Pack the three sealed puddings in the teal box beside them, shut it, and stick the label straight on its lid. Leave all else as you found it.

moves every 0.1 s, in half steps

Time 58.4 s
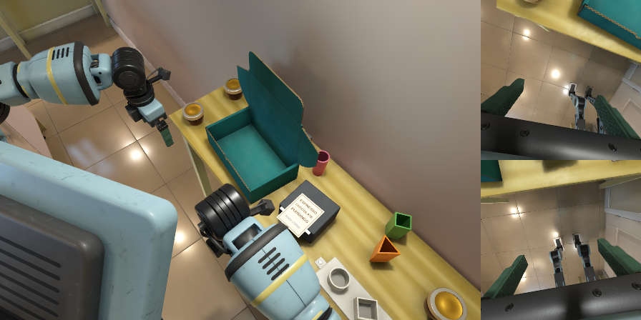C556 R484669300500600500566500425110e525627236 L431660382500600500566500425110e358601357

hold
B500501499
B501505498
B502511496
B503516493
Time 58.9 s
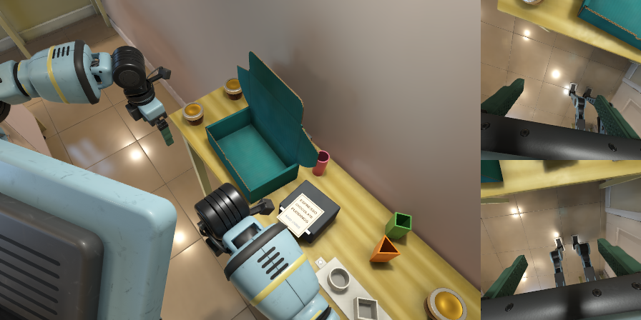C556 R483669301500600500565500424110e524627237 L431660383500600500565500424110e358601360

B503520491
B504524489
B504528487
B505531486
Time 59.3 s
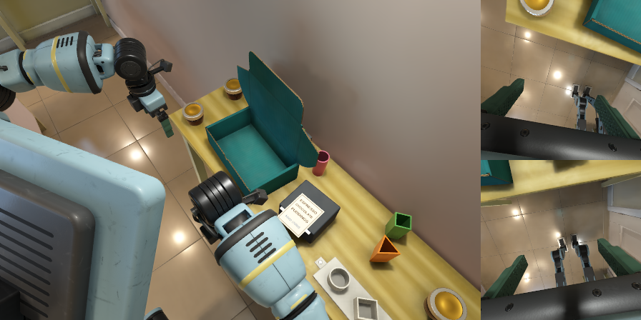C556 R480669307500600500563500422110e519627242 L431660391500600500563500422110e357601370

B506533485
B506535485
B506536484
B506536484
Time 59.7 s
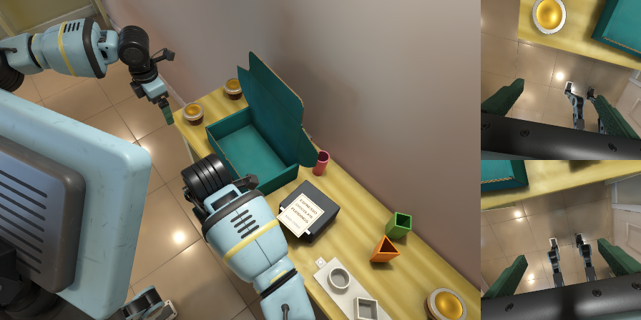C556 R476669317500600500559500419110e512627250 L430660403500600500559500419110e355601385

B506536484
B506534485
B506532485
B505529486
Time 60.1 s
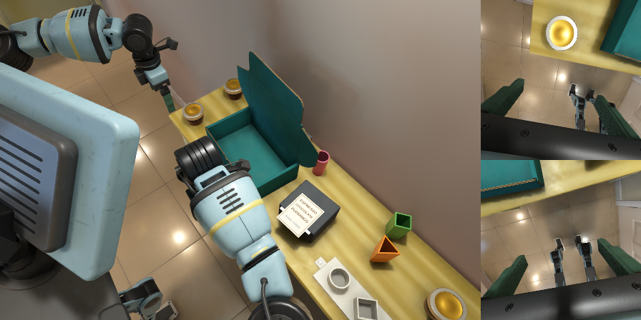C556 R472669327500600500555500417110e505627258 L431660415500600500555500417110e355601401

B504526488
B503522490
B503518492
B502513494
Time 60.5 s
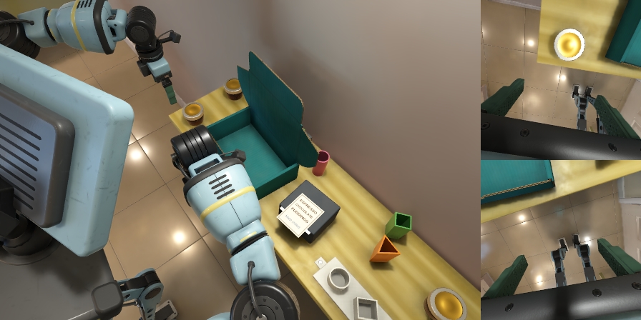C556 R469669333500600500552500415110e500627263 L431660423500600500552500415110e355601411

B501508497
hold
hold
hold
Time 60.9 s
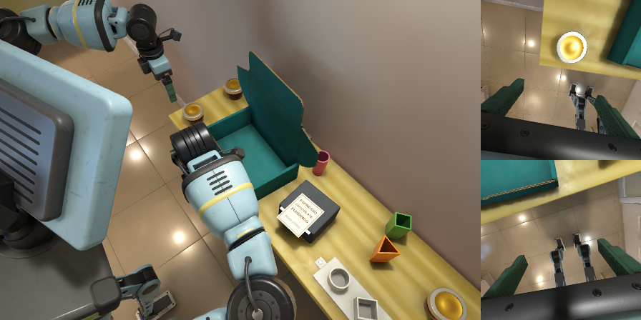C556 R469669334500600500552500415110e499627265 L431660424500600500552500414110e355601413

hold
hold
hold
L499500501
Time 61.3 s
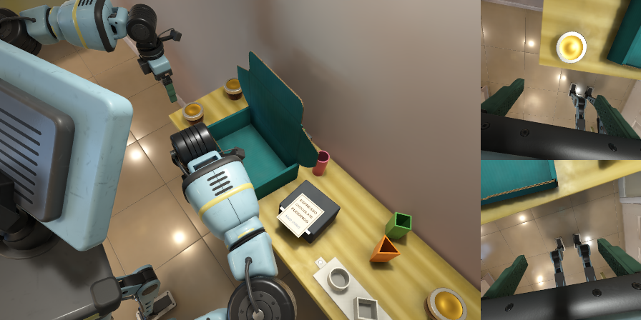C556 R469669334500600500552500415110e499627265 L431660424500600500552500414110e355601413

L497498503500498500500
L491496508
L487496512501496499500
L482496516503494497500e482498498
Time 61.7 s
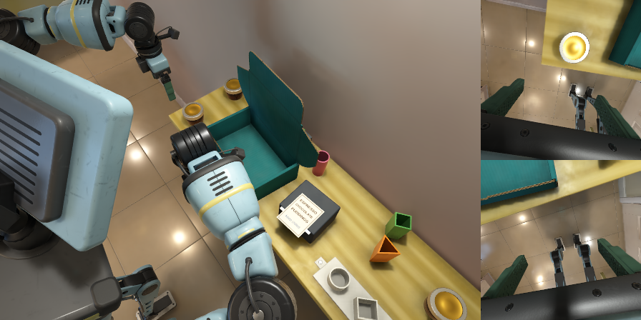C556 R469669334500600500552500415110e499627265 L430660426501600500553500415110e353601413

L478494518504492499500e479496495
L474492522504492499500e476498495
L469492523501492499500e472500496
L465492527503490497500e466502496
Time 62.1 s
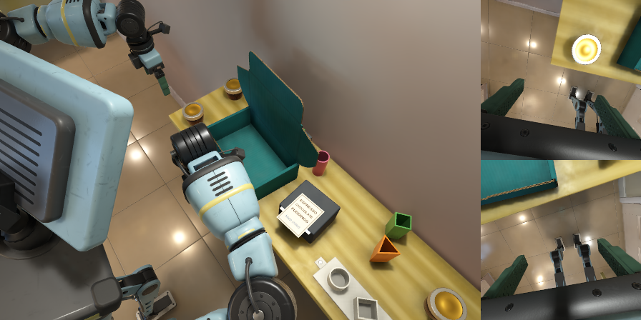C556 R469669334500600500552500415110e499627265 L424658430502600503558501419110e347601412

L461494528503488497500e463504496
L458494528503488497500e461506496
L456496527502486496500e458510495
L454500526502486496500e458512495
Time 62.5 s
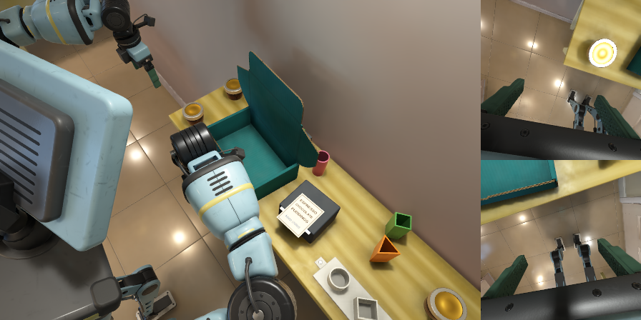C556 R469669334500600500552500415110e499627265 L416657436504600505565501424110e338602411

L452502528502486496500e458516495
L452504525500486497500e458520495
L452510522499486496500e458524495
L455514519497488494500e455526495
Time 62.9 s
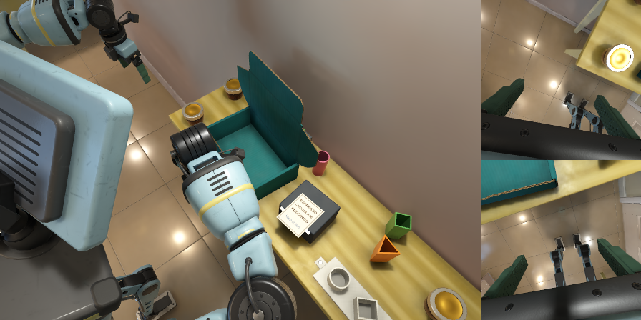C556 R469669334500600500552500415110e499627265 L404658442508600506574498432110e329607410

L457518515497488494500e459530497
L461522514497488494500e462534497
L466526510495490494500
L473528506495492494500
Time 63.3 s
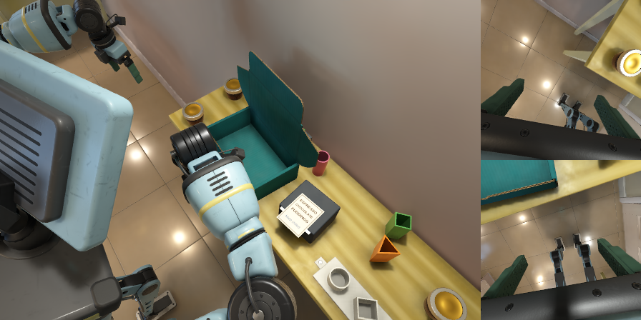C556 R469669334500600500552500415110e499627265 L395663445513599503579492439110e320615410

L480532502495494494500e473546503
L487536498495496494500e479550506
L495538494495498494500e483548505
L503536492493498495500e491548508
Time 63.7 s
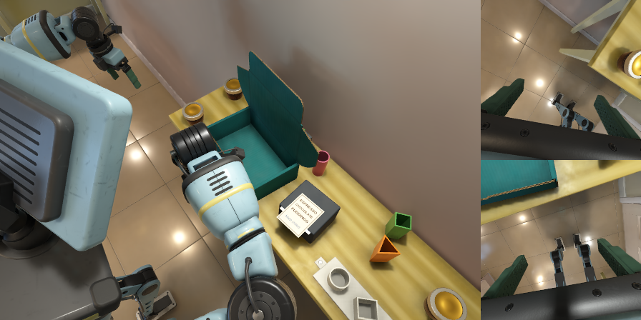C556 R469669334500600500552500415110e499626265 L392670445517598500581486442110e315625410

L512534489493500495500e500548511
L518534487495504494500e502548511
L525532483496506496500e509544513
L532528481496506496500e514542515
